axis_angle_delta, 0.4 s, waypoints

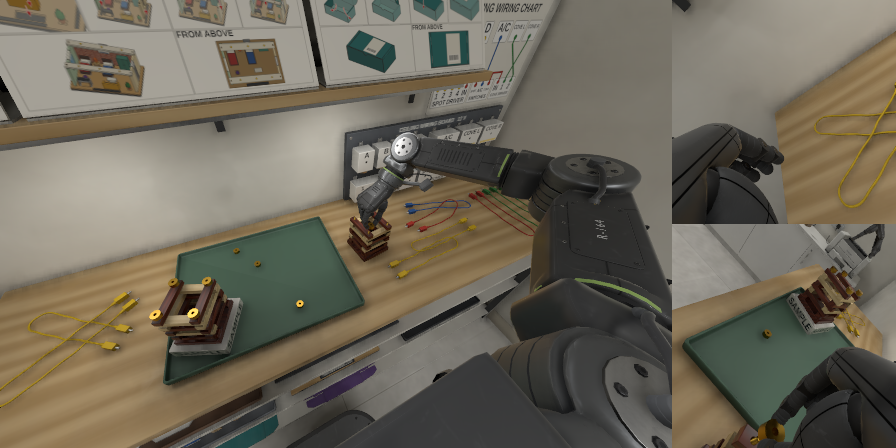R 479 -301 145, 1 0 -100, -12 99 0, 5, tips 14 27 104, 14 51 105, 5 38 53, -9 36 47, -18 35 43. L 401 520 204, 0 0 -100, -97 -26 0, 81, tips 13 10 103, 18 -89 104, 3 -90 105, -11 -90 102, -24 -88 86. Base. Head -25 44. Camera 127 -34 561, 65 -30 -69, -42 -91 0

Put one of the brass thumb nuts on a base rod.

right position: 0.1 0.1 -1.0; rotation: -0.95 0.18 0.25 0.2; gripper: 0.0; thumb: 0.1 1.2 -0.4; index: 0.2 -1.2 -0.4; middle: 0.0 0.0 0.0; ring: 0.0 0.0 0.0; little: 0.0 0.0 0.1
left position: 0.0 0.0 0.0; rotation: -1.00 0.04 0.02 0.1; thumb: 0.0 0.0 0.0
base: 0.0 0.0 0.0
